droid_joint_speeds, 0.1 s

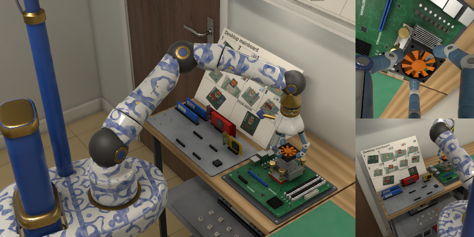R joints -26 55 -61 78 49 75 -49, 602 -65 114, 0 2 -100, 98 22 1, 55, tips 0 -27 145, 34 20 146, -35 19 146. Torso joints 538. Base. Camera -156 -1246 1212, 27 77 -57, 94 -35 -4

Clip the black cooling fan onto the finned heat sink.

[0.05, 0.09, 0.11, 0.06, 0.07, -0.15, -0.06, 0.72, 0.000, 0.000, 0.000, 0.000, 0.000, 0.000, 0.000, 0.000, 0.000, 0.000, 0.000, 0.000, 0.00]
